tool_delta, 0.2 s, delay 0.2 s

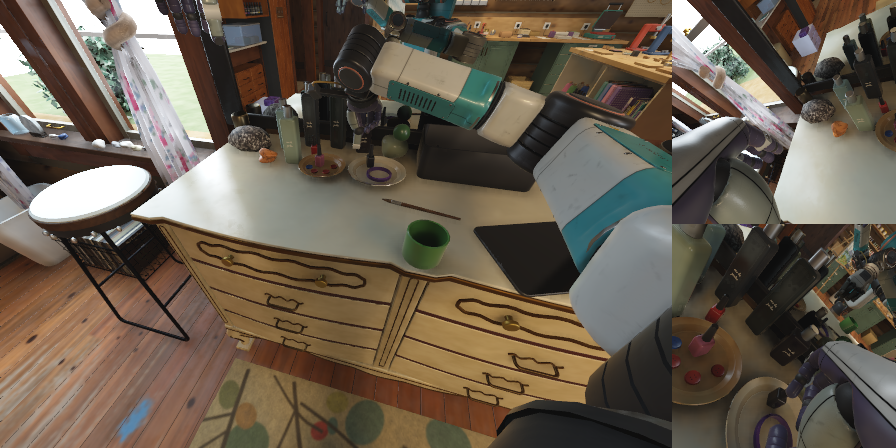R 56 261 586, 8 100 2, 14 -3 99, 14, tips 17 25 104, 17 70 105, 7 37 86, -9 31 79, -18 32 71. L -172 26 417, 0 100 0, 51 0 -86, 93, tips 15 10 122, 21 -103 119, 4 -105 123, -13 -106 119, -28 -102 98. Camera 1264, 0 68 73, 100 0 0

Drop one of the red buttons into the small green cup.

R535515521503499506492t501507498i502491498m500500498r500499497l501499498 L500501500500500500500
